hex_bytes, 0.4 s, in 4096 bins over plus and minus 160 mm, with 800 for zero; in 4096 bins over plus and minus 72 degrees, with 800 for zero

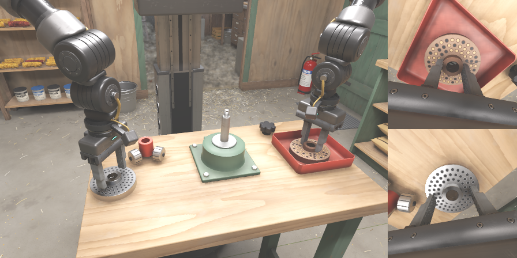R -192 421 484, 0 100 0, -37 0 -93, 68. L 343 423 621, 1 100 0, -58 1 82, 37. Base. Camera 462, 1 52 85, 100 -1 0

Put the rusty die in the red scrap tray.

7F97F88528008018086227F37FE818800800800FFF800800800
